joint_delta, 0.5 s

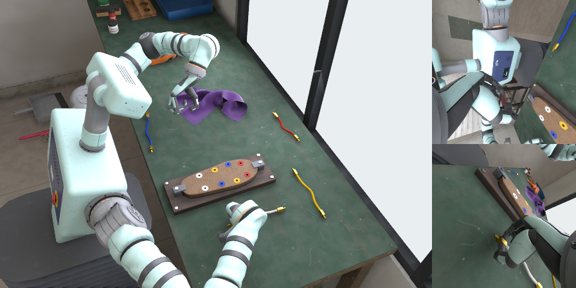R joints 51 92 -31 125 -84 66 114, 446 -235 11, 9 -1 -100, 4 100 0, 3, tips 15 28 90, 16 48 91, 5 37 53. L joints 108 60 -51 102 -65 111 33, 406 53 228, 0 -57 -82, 100 0 0, 14, tips 14 -20 91, 14 -59 91, 5 -37 63. Torso joints 98. Base. Camera 149 -820 1084, 25 62 -74, 93 -38 0

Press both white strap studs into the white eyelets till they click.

R589507535478553624439497t501510495i502490494m500500499 L500500500500500500500501t500501500i500499500m500500500 B500500500
